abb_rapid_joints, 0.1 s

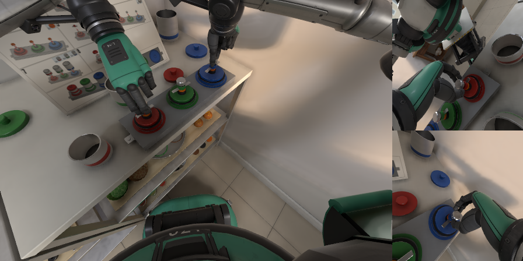R joints 110 42 -89 108 56 -92 88, 589 -135 95, 5 0 -100, 92 -40 5, 25, tips 13 27 124, 24 66 125, 6 68 125, -10 43 56, -22 41 51. L joints 98 40 -74 99 127 -102 -97, 419 85 94, 2 -14 -99, 95 32 -3, 25, tips 15 -27 124, 24 -67 125, 7 -67 124, -10 -43 56, -22 -41 51. Torso joints 151. Base. Camera 183 -12 351, 48 -10 -87, -14 -99 4
T_ROB_R: MoveAbsJ [110.4,41.8,-89.0,107.7,55.8,-91.5,88.2], vmax, fine, tool0;
T_ROB_R: g_MoveTo 25.1;
T_ROB_R: Set_thumb [13.5,26.9,124.1];
T_ROB_R: Set_index [23.7,66.3,125.0];
T_ROB_R: Set_middle [6.1,67.8,124.8];
T_ROB_R: Set_ring [-9.8,43.0,55.9];
T_ROB_R: Set_little [-21.6,41.5,50.9];
T_ROB_L: MoveAbsJ [97.6,39.9,-73.6,98.8,126.6,-102.0,-97.2], vmax, fine, tool0;
T_ROB_L: g_MoveTo 24.8;
T_ROB_L: Set_thumb [15.2,-27.4,124.1];
T_ROB_L: Set_index [23.6,-67.5,124.9];
T_ROB_L: Set_middle [6.6,-66.8,124.4];
T_ROB_L: Set_ring [-10.0,-43.0,55.9];
T_ROB_L: Set_little [-21.8,-41.4,50.6];
Set_torso [150.8];
Set_base [0.0,0.0,0.0];

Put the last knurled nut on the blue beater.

T_ROB_R: MoveAbsJ [109.5,47.8,-88.0,110.5,57.9,-79.8,72.3], vmax, fine, tool0;
T_ROB_R: g_MoveTo 29.7;
T_ROB_R: Set_thumb [13.4,24.7,124.0];
T_ROB_R: Set_index [23.7,67.5,125.0];
T_ROB_R: Set_middle [6.1,68.9,124.8];
T_ROB_R: Set_ring [-9.9,43.2,55.7];
T_ROB_R: Set_little [-21.2,41.3,51.3];
T_ROB_L: MoveAbsJ [97.0,46.0,-73.4,103.7,126.9,-92.2,-86.8], vmax, fine, tool0;
T_ROB_L: g_MoveTo 29.3;
T_ROB_L: Set_thumb [15.2,-24.6,124.1];
T_ROB_L: Set_index [23.5,-68.6,124.9];
T_ROB_L: Set_middle [6.6,-69.1,124.4];
T_ROB_L: Set_ring [-10.2,-43.2,55.8];
T_ROB_L: Set_little [-21.1,-40.6,51.1];
Set_base [0.0,-0.1,0.0];
